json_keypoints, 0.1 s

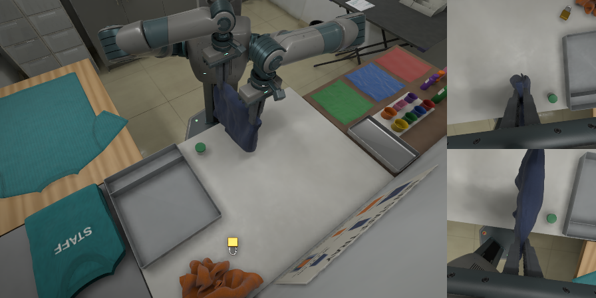R 398 42 1106, -1 0 -100, 61 -79 0, 8. L 562 168 1105, 0 0 -100, 61 -79 0, 9. Base. Camera 1063 87 1715, -52 -3 -85, -7 100 1
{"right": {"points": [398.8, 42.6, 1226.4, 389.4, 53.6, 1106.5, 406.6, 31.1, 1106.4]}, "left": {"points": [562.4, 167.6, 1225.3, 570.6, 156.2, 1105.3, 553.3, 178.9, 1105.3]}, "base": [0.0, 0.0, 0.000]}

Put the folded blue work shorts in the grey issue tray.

{"right": {"points": [397.4, 43.7, 1227.1, 389.1, 53.2, 1107.1, 404.2, 33.4, 1107.1]}, "left": {"points": [561.1, 168.8, 1226.1, 567.2, 160.1, 1106.1, 554.1, 177.2, 1106.1]}, "base": [6.8, -4.0, 0.000]}
